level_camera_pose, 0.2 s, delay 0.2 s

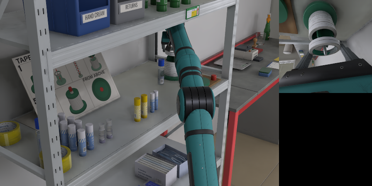R 169 575 1835, 9 78 63, -99 0 14, 90. Base. Camera 715, 0 40 92, 100 0 0
R542644709509578563401500514090 B500500500

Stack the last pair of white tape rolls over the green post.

R542644709509579561401500514085
